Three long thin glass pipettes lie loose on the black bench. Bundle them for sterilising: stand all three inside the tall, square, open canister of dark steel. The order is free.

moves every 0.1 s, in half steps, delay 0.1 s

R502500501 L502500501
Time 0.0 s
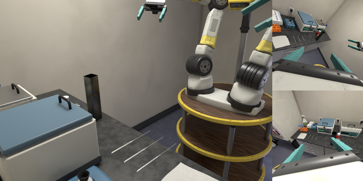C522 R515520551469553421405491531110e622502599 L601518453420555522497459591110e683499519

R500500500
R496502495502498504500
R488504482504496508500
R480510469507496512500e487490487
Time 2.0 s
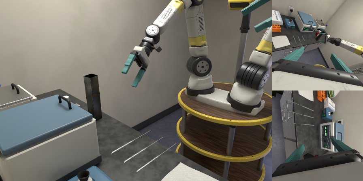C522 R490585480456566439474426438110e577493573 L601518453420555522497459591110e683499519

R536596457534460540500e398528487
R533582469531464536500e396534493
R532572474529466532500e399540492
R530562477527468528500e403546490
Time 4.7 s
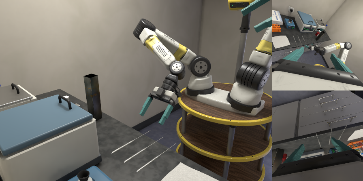C522 R512625465449570450570500429110e509535567 L601518453420555522497459591110e683499519

R502514504500500500460
R504524505500500500460
R504532505
R505536503500500500460e480536484
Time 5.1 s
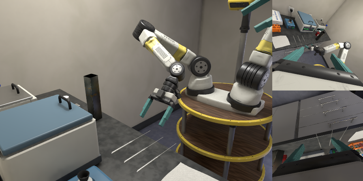C522 R513629466449570450570500429090e507539564 L601518453420555522497459591110e683499519

R503534502500500500460e480538484
R500532500500500500460e481534485
R499532502
R498526499
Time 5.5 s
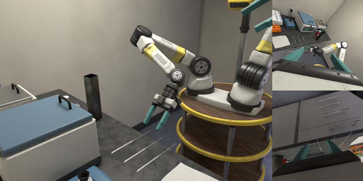C522 R513637466449570450570500429070e503546562 L601518453420555522497459591110e683499519

R497520498
R497512498
R498506499
R500502500
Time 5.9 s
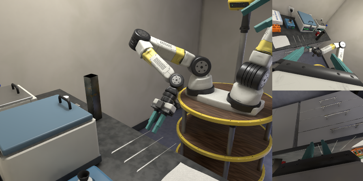C522 R512641465449570450570500429030e502549560 L601518453420555522497459591110e683499519

R502500501
hold
hold
R502498501500500500470
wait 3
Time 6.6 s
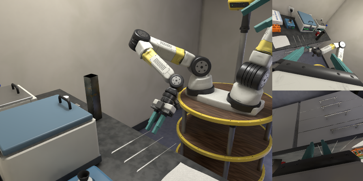C522 R512641465449570450570500429030e502549560 L601518453420555522497459591110e683499519

hold
hold
hold
hold
R502478501498502499500
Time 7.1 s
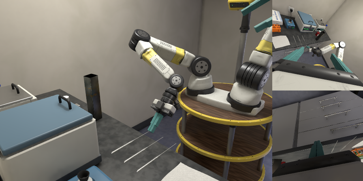C522 R512641465449570450570500429000e502549560 L601518453420555522497459591110e683499519

R501454503497504498500e514470519
R498436503490510493500e516464533
R492424504485520487500e520460542
R491418506482524483500e524460547
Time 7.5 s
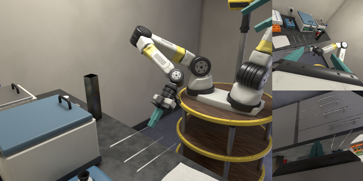C522 R511630465449569449565493425000e506541567 L601518453420555522497459591110e683499519

R490418508482524481500e524462550
R486420507480524479500e525468553
R483418508479526481500e524472550
R482418509481526482500e523478549
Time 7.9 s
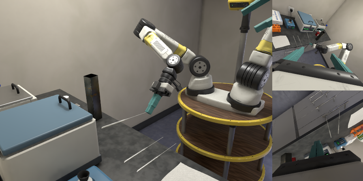C522 R508612467450570449547473416000e512533578 L601518453420555522497459591110e683499519

R478420512481524482500e521484548
R475420512481524482500e519488547
R474420514479524481500e517492543
R473420515479526481500e515496539
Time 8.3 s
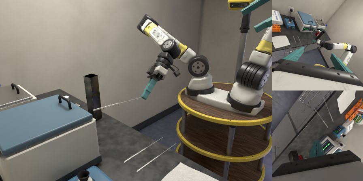C522 R504597469450570449529457414000e515530586 L601518453420555522497459591110e683499519

R470420516482526481500e512498532
R467422516482524481500e510500528
R466424518481524482500e509500526
R464426517481524482500e508500520
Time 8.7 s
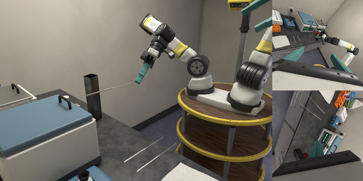C522 R496577472451570448501441420000e519529596 L601518453420555522497459591110e683499519

R464428517482526481500e507500514
R463430519482526481500
R462432520481524482500
R459434521481524482500
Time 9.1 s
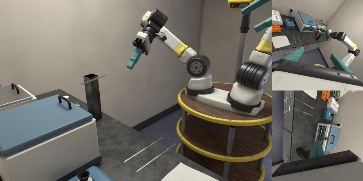C522 R488561476451570447477431431000e521529599 L601518453420555522497459591110e683499519

R459438521482526481500
R461442519482526481500
R461446519481524482500
R459452521481524482500
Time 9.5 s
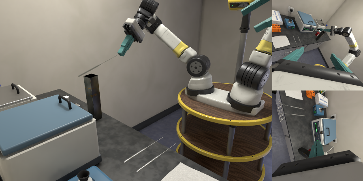C522 R479550480452570447457428445000e521528599 L601518453420555522497459591110e683499519

R459458521482526481500
R459460521482526481500
R462460520482524481500
R462462520482524481500
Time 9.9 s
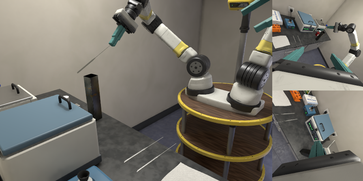C522 R469539485452569446435431469000e522528599 L601518453420555522497459591110e683499519

R462464520482526481500
R462464520483526482500
R463466519483524482500
R464466517482524481500
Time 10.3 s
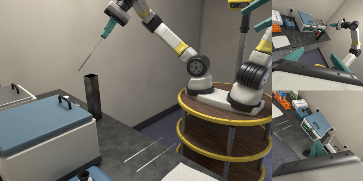C522 R460531489453569446421439492000e522526596 L601518453420555522497459591110e683499519

R466468518482526481500
R469470518481526482500
R470472516482524481500
R470476516482524481500
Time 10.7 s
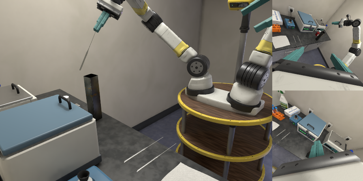C522 R452525493453569445413453516000e522525593 L601518453420555522497459591110e683499519

R474478514482526481500
R477478513482526481500
R477482513483524482500
R481484511483524482500
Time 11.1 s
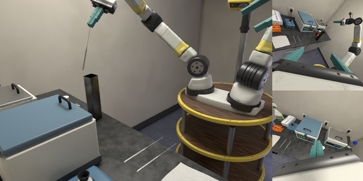C522 R445520496453569444412471538000e521524589 L601518453420555522497459591110e683499519

R483486510483524479500
R487490508483524482500
R491494506486522486500
R496494507489516488500
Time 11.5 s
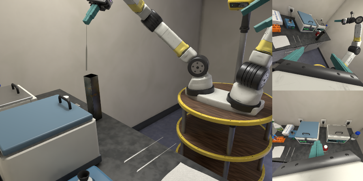C522 R441518498453569444418490556000e522523587 L601518453420555522497459591110e683499519

R498496503492510490500
hold
R502498501498502499500
R503498502
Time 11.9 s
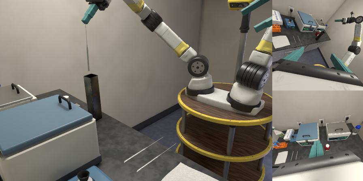C522 R440517498454569444421497562000e521523586 L601518453420555522497459591110e683499519

hold
R504502501
R506514499
R506530499
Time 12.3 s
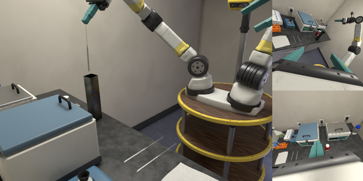C522 R441518498454569444422498562000e521524588 L601518453420555522497459591110e683499519

R508552498
R509570497
R506580499501498498500e486532539
R502584501502498497500e484534530
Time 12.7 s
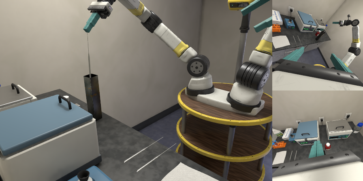C522 R442529497453568444422497562000e521527595 L601518453420555522497459591110e683499519

R500584500502500497500e487530527
R500584500504500498500
R500584500504500498500
R501580498502500497500
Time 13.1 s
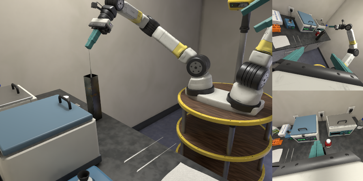C522 R441551497455571446421498562000e518535602 L601518453420555522497459591110e683499519

R497576498503500495500
R495570497505500496500
R498564496505500496500
R499556497
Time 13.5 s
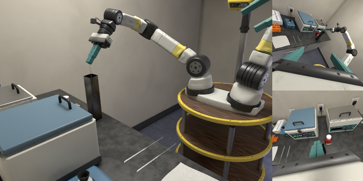C522 R440568496457574448421498562000e515539603 L601518453420555522497459591110e683499519

R501546498501500498500
R501538503503500499500
R502528501
R503524502
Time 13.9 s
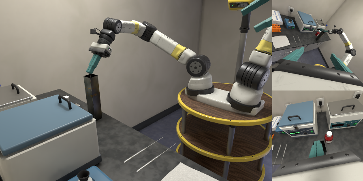C522 R439578496458575449421498562000e514542604 L601518453420555522497459591110e683499519

R503520502
R503514502
R502508501e493514500
R502504501e493512500
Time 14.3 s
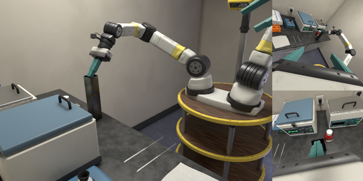C522 R440582496458575449421498562000e513544605 L601518453420555522497459591110e683499519

R503502499e497504498
hold
hold
hold
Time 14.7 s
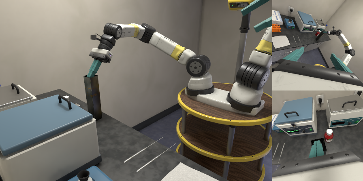C522 R440583496458575449421498562000e513544605 L601518453420555522497459591110e683499519

R502498501500500500510
R502498501500500500508
hold
hold
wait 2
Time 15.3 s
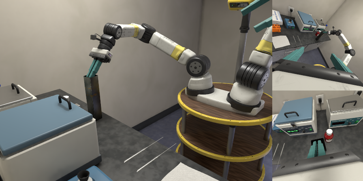C522 R439583496458575449421498562007e513544605 L601518453420555522497459591110e683499519

hold
hold
hold
hold
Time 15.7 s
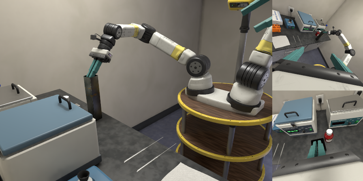C522 R439583496458575449421498562007e513544605 L601518453420555522497459591110e683499519

R504498501
hold
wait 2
R505480503
R509460508
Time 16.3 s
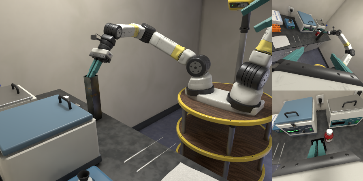C522 R440582496458575449421498562007e513544605 L601518453420555522497459591110e683499519

R518442519
R528432533
R541436550
R552452562
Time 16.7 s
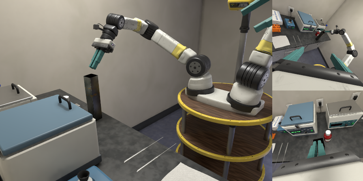C522 R446568503458575449421498562007e520538610 L601518453420555522497459591110e683499519

R554472563
R549490557
R536500543
R526504530
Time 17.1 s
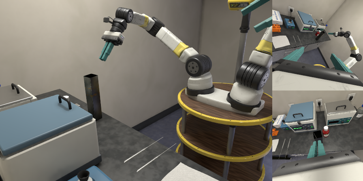C522 R455564516458575449421498562007e529536622 L601518453420555522497459591110e683499519

R516502516
hold
hold
hold
R503500499
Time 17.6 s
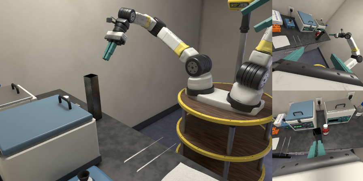C522 R457565517458575449421498562007e531537624 L601518453420555522497459591110e683499519

R504508493504496501500e487508494
R508520484511488505500
R515534471518480510500
R522548460523474513500e473504472
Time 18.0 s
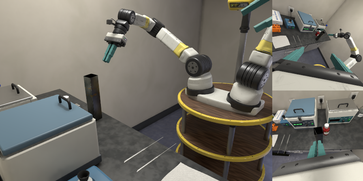C522 R458568515459577451418493556007e529538622 L601518453420555522497459591110e683499519

R526558450528466519500e465508462
R535568441535456523500e460506452
R542576434540448527500e457506442
R550580430543442529500e455506434
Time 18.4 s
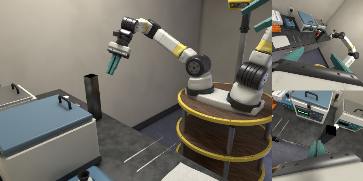C522 R464583503461582458408469526007e522539614 L601518453420555522497459591110e683499519

R558580428544436532500e457506425
R565580425546430536500e459506417
R572578425546426538500e462506409
R579572425545424540500e467504406
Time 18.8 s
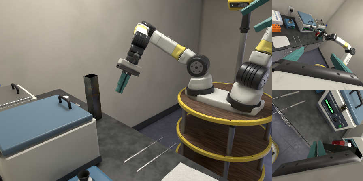C522 R477601486458585467422448465007e512540598 L601518453420555522497459591110e683499519

R584566429545422540500e474504403
R588560434543420541500e481504403
R591554440540422541500e487502405
R592548446537424542500e495502407
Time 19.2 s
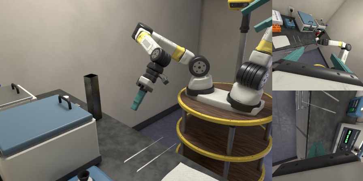C522 R495616470451581468477452415007e507541577 L601518453420555522497459591110e683499519

R591542450534428540500e500502411
R586534459529434536500e506500420
R580528467525440531500e509500429
R573524474522446529500e510500439
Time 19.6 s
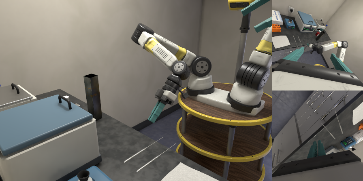C522 R517626459447573458543481412007e507540553 L601518453420555522497459591110e683499519

R562518479517456526500e510502449
R551514486514466519500e508502460
R537510491510474514500
R522504496504484508500
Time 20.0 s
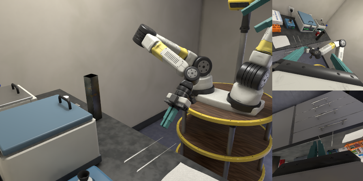C522 R528629455448570451568499427007e510540544 L601518453420555522497459591110e683499519

R510500499501494503500
hold
R502500501500500500500
hold
hold
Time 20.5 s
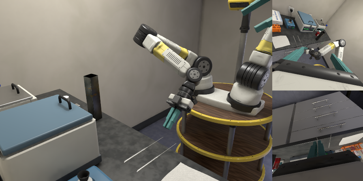C522 R529630454449569450570500429007e510540543 L601518453420555522497459591110e683499519

hold
R499498502
R498498503
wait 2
R498508499500500500523
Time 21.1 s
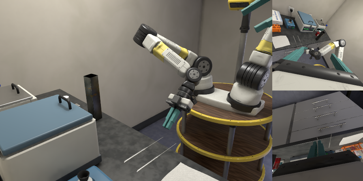C522 R529630455449569450570500429007e510540543 L601518453420555522497459591110e683499519

R497518498
R494526494
R490530493e487532487
R490528493e486532488
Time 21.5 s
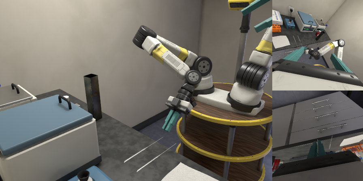C522 R528634454449570450570500429017e509543541 L601518453420555522497459591110e683499519

R492526494e490526491
R494520494
R496514495
R497508498
